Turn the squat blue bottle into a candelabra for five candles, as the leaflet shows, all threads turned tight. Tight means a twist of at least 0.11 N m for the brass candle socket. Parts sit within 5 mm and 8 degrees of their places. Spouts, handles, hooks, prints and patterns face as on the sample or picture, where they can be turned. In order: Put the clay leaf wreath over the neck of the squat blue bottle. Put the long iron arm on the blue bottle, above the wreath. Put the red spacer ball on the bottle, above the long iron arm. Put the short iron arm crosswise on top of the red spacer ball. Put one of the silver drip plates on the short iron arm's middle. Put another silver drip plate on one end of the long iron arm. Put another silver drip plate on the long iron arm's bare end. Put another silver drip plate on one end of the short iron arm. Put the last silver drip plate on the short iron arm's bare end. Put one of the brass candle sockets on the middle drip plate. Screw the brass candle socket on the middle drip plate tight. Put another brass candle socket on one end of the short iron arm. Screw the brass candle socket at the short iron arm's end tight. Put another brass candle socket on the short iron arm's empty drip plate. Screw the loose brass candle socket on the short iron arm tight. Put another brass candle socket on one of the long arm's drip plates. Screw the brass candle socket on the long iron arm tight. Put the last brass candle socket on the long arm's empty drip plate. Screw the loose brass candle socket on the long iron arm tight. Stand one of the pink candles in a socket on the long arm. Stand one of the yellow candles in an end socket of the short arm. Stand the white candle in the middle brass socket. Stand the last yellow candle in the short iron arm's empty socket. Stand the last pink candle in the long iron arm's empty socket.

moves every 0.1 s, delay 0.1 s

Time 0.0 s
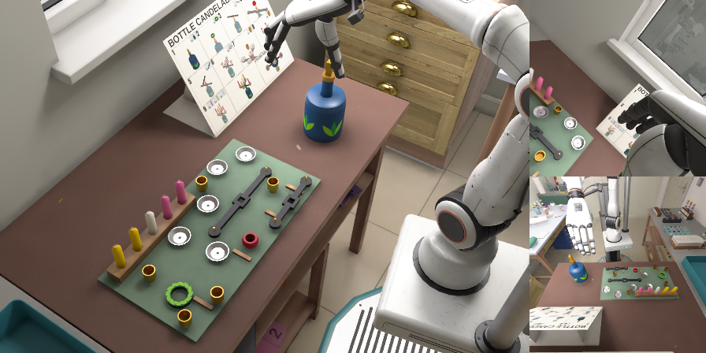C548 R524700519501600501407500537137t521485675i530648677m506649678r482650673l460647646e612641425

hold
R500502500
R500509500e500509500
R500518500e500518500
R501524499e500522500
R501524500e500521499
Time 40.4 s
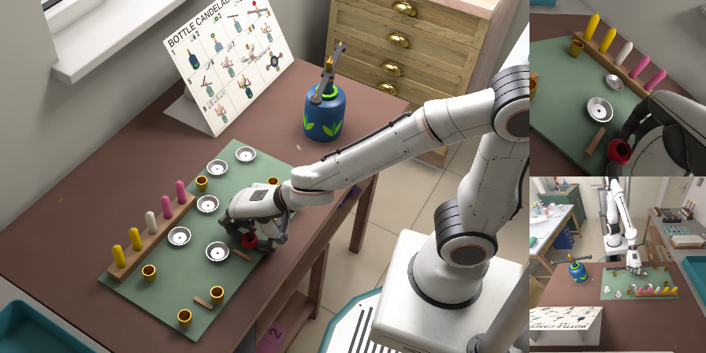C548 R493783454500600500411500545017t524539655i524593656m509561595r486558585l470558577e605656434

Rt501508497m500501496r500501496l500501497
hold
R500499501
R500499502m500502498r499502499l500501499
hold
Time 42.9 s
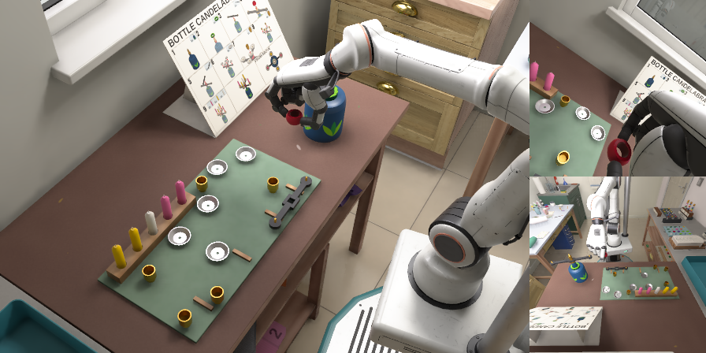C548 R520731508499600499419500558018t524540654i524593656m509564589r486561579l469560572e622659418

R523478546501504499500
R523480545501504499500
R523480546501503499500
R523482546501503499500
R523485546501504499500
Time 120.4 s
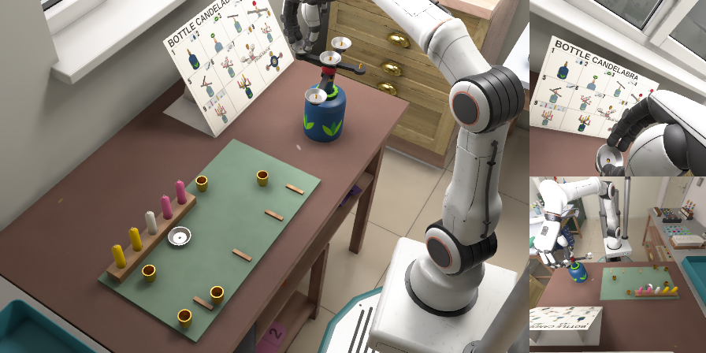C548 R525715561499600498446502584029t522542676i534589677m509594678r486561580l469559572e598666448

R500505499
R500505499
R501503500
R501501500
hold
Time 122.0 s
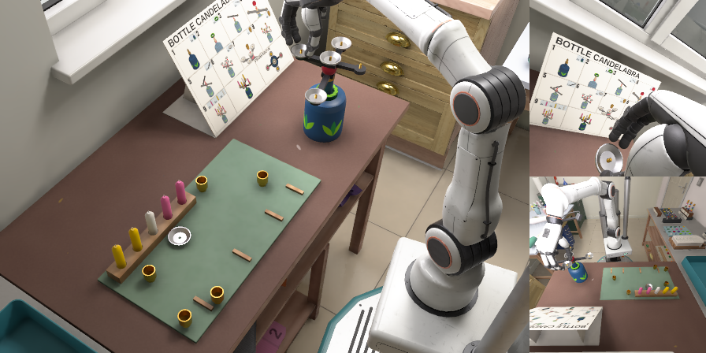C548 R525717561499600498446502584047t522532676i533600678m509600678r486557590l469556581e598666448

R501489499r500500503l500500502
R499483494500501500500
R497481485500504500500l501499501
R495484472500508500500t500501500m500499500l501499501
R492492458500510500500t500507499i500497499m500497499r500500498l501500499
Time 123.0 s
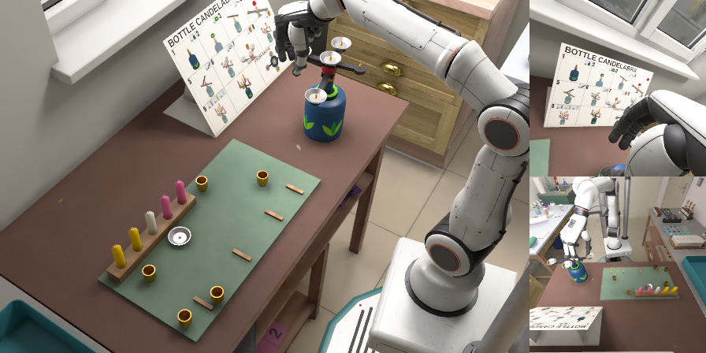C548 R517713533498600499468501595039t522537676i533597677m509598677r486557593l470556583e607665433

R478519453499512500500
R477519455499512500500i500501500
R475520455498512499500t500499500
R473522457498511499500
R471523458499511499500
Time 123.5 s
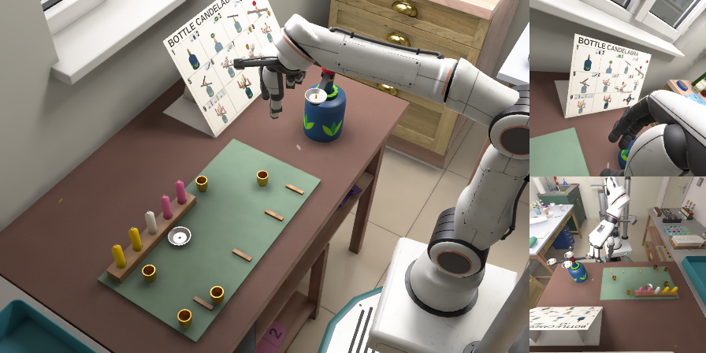C548 R505722508498600500490500600043t522535677i533598678m509599678r486557593l470556584e608665433

R470523459499512499500
R469523461498512500500
R468524463498511500500
R467525465498511500500
R465526466499512500500
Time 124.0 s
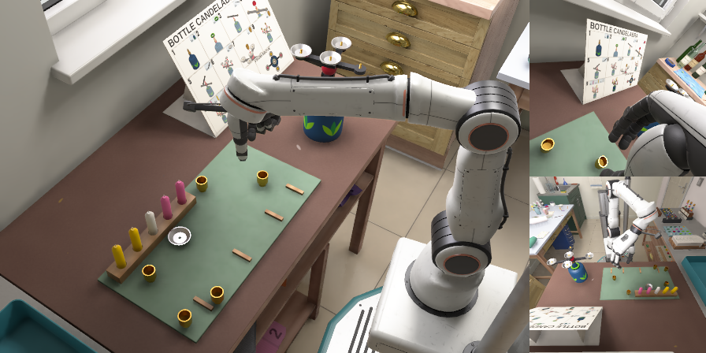C548 R488734486498600500513500599043t521534677i533599678m509599678r486557593l470556584e592666436

R464526468499512500500
R464526470498511500500
R463527471498511500500
R464527473499511500500
R465528475499511500500
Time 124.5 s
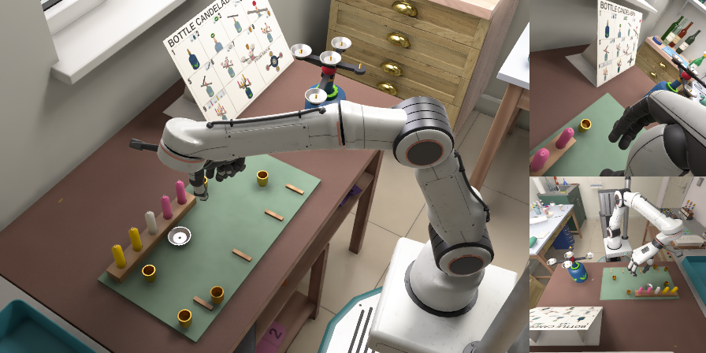C548 R468748469498600500535501594043t521534677i533599678m509599678r486557593l470556584e565674434

R469528480499510501500
R475526485499508501500
R483520491499506501500
R491514496499504501500
R497508499499502501500
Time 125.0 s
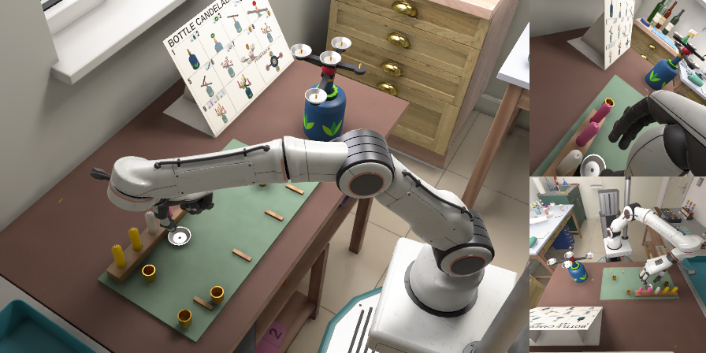C548 R452763458499600501551500586043t521534677i533599678m509599678r486557593l470556584e543690431

R500503500
hold
hold
hold
hold
R501499501
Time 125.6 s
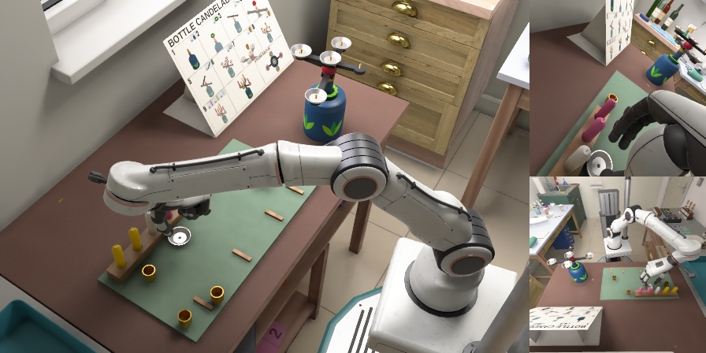C548 R451765458498600500553501585043t521534677i533599678m509599678r486557593l470556584e542691431

R501498502
hold
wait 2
R501508501
R501517501
R502521501
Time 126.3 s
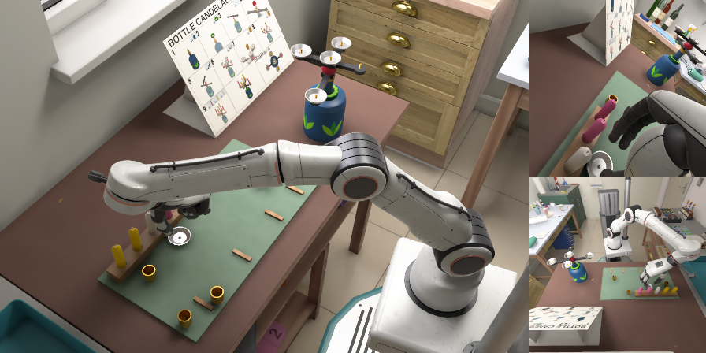C548 R451766458498600500553501585043t521534677i533599678m509599678r486557593l470556584e542692431

R502518500
R501514500
R501509500
R501503501
hold
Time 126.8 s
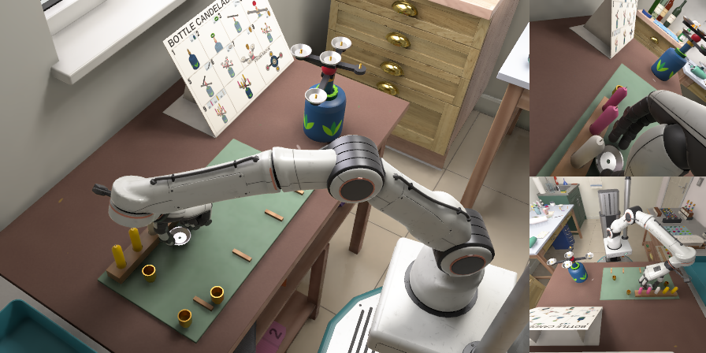C548 R451776458498600500553501585043t521534677i533599678m509599678r486557593l470556584e541693431

hold
Rt500506500i500495500m500494500
Rt500511500i500489500m500488500
Rt500512500i500488500m500487500
R501500500t500511500i500489500m500500499
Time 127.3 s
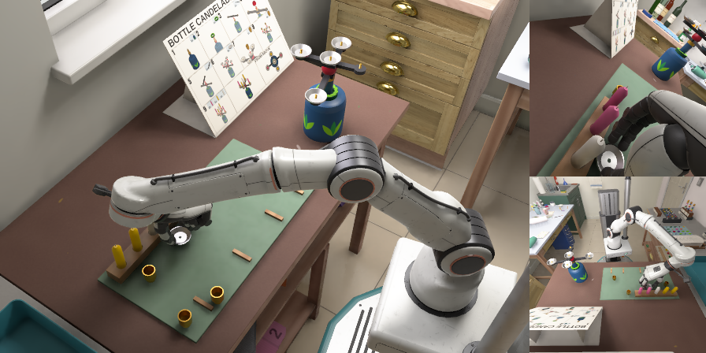C548 R451776459498600500553501585034t522539677i534594678m509595679r486557593l470556584e541693431

Rt500503499i500501500m500496498
Rt501508497i499501499m500494497r500500497l500500497
Rt501512496i499498498m500491497r500500496l501500496
Rr500500496l501501496
Rr500500496l501501496
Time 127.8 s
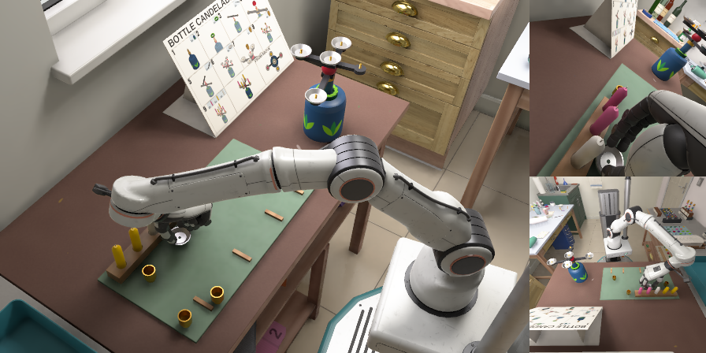C548 R451775458498600500553501585029t521541677i533588678m509594679r486557591l470556582e541693431

Rr500500496
Rr500501496l500501497
Rr500501496l500501497
hold
R502499500r499501496l500501497
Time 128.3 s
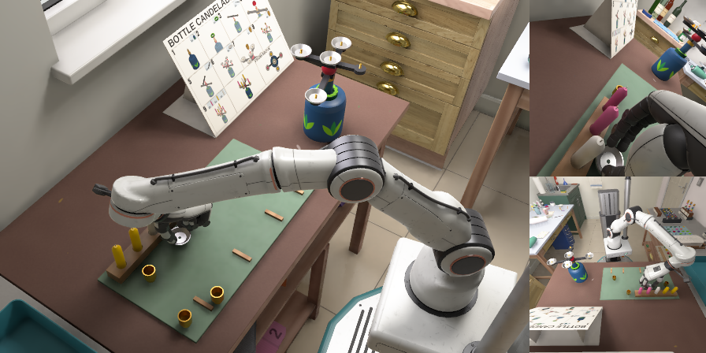C548 R451775458498600500553501585029t521541677i533588678m510594679r486558585l470558577e541693431

R502495500
R501487501
R501478501r500502498l500501498
R506470504500498500500
R513465511500494500500
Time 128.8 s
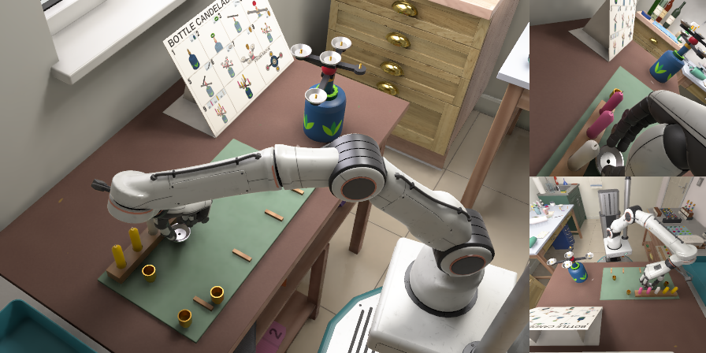C548 R451771459498600500553501585029t521541677i533588678m510594679r486559581l469559573e542692431

R522463518500492500500
R530465523500491500500
R534467527500490500500
R536469529500490500500
R536471529500490500500
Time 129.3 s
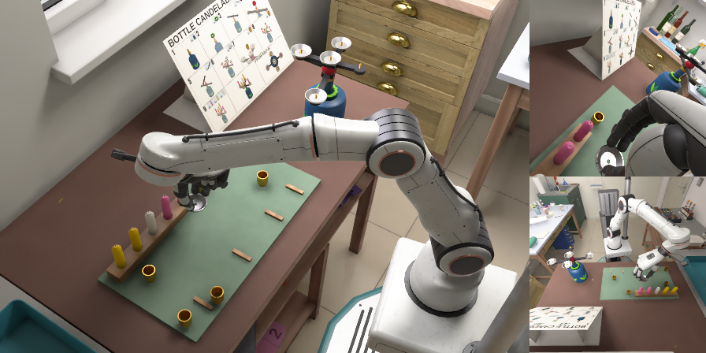C548 R463752468498600499539502592029t521541677i533588678m510594679r486560580l469560572e559677435

R537473529501490500500
R537474530501491499500
R538475530501491499500
R538476530501490500500
R538476531501490500500
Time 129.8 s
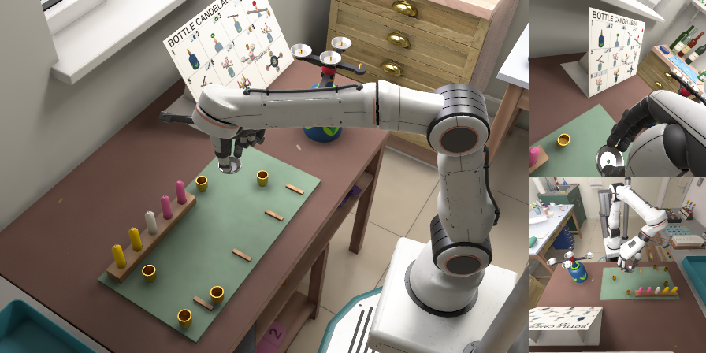C548 R483738484498600498521502598029t521541677i533588678m510594679r486560580l469560572e585667437

R538476531501491500500
R538477530501491499500
R539478530501490499500
R539479531501490500500
R538479531501491500500
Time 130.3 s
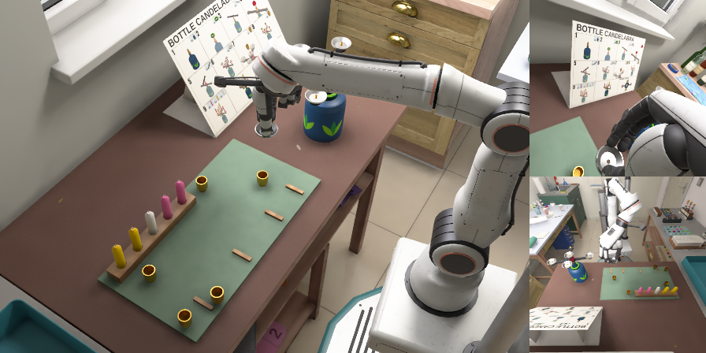C548 R502727499498600498503502600029t521541677i533588678m510594679r486560580l469560572e607665434

R538480531501491500500
R539480532501491500500
R540481532501490500500
R539482531501490500500
R540482532501491500500
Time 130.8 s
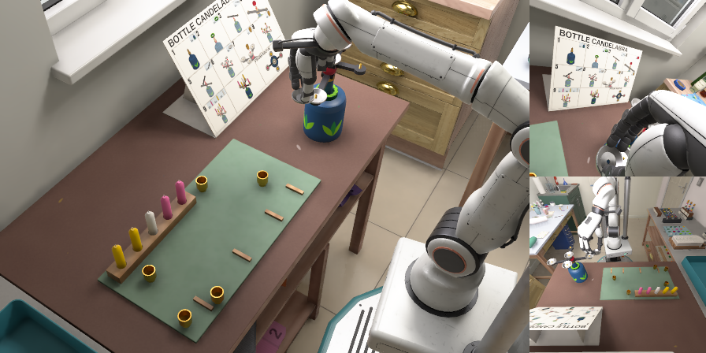C548 R526715518498600498482502598029t521541677i533588678m510594679r486560580l469560572e618666425

R539483532501491499500
R539485532501490499500
R539487532501490500500
R539489531501491500500
R534494527501492499500
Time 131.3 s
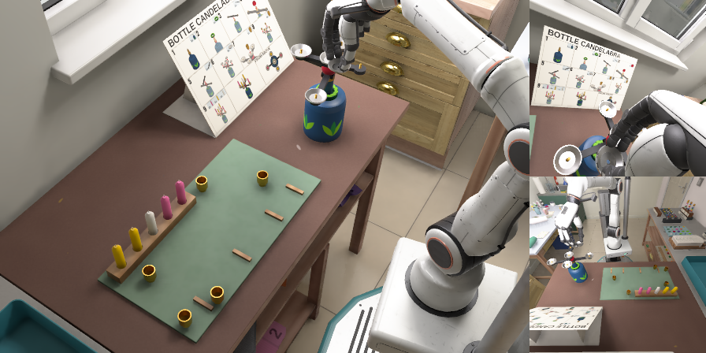C548 R547707535498600497464502593029t521541677i533588678m510594679r486560580l469560572e613666420

R528499523501494499500
R520503516501496500500
R511506508501497500500
R504506503
hold
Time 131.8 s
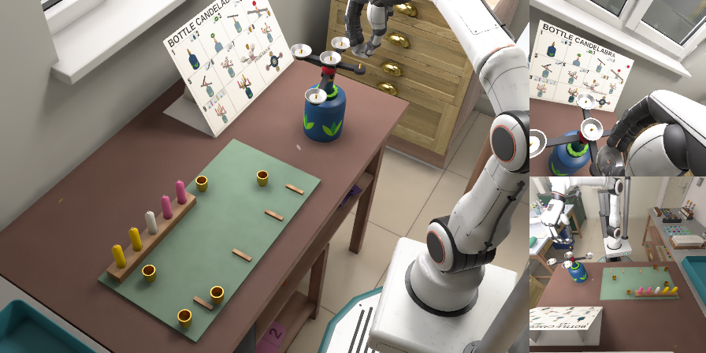C548 R561706546498600498453501588029t521541677i533588678m510594679r486560580l469560572e609665424

hold
hold
hold
R500500499
R499501499
R499500499
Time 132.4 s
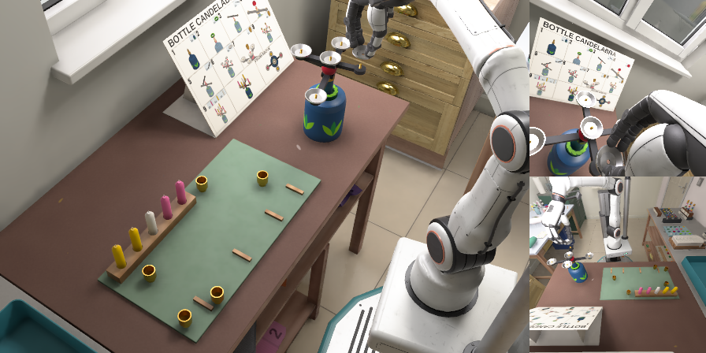C548 R561707546499600498453501588029t521541677i533588678m510594679r486560580l469560572e609665423

hold
hold
R500501500
R500503500
R500505500
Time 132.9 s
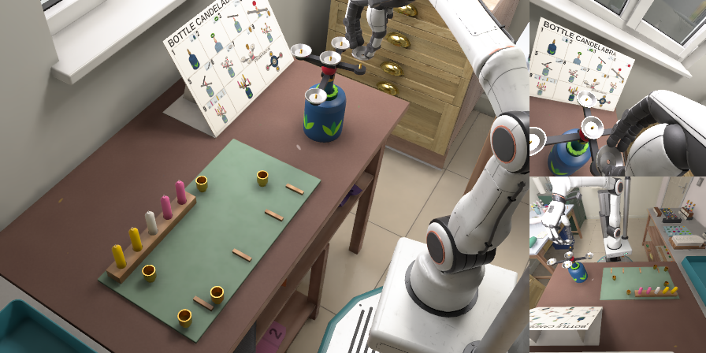C548 R561708546499600498453501588029t521541677i533588678m510594679r486560580l469560572e609665423

R500505500
R500505499
R500505499
R500505500
R500505500
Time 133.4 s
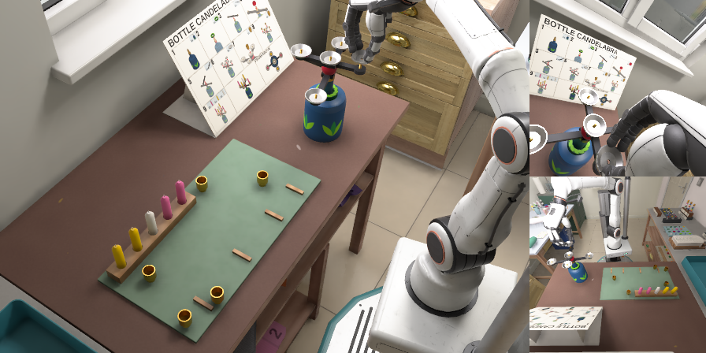C548 R561711546499600498453501588029t521541677i533588678m510594679r486560580l469560572e609665423

R500505500
R500505499
R500505499
R500505500
R500505500
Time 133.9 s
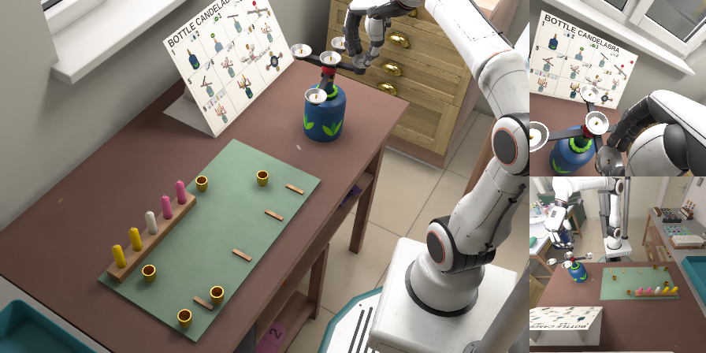C548 R561714546499600498453501588029t521541677i533588678m510594679r486560580l469560572e609665422

R500505500
R500505500
R500504500
R500503499
hold
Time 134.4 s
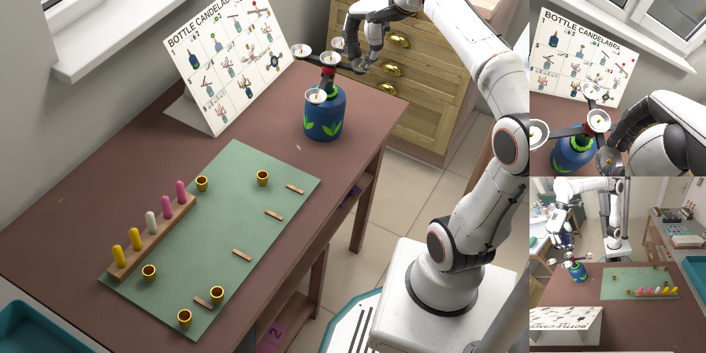C548 R561717546499600498453501588029t521541677i533588678m510594679r486560580l469560572e609665422

hold
R501500500
hold
R500500500t501511497i499499499m499492497r500501501l501499501
Rt501503498i500504500m499498498r500499505l502497503
Rt501495500i500510501m499504499r500497512l501498506
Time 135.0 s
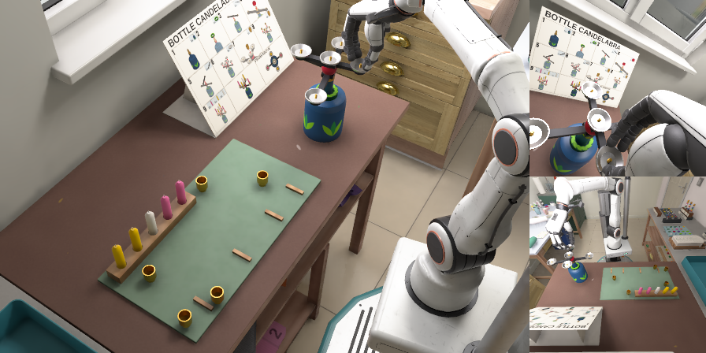C548 R561717546499600498453501588029t521541677i533589677m509594679r486560580l469559573e609665422

Rt500492500i501511501m500506499r500499508l501498507
Rt500491501m500507500r500499504l500499505
Rt500495500i500503500m500503500r500500503
Rt500499500l500500502
Rr500500503l500500502
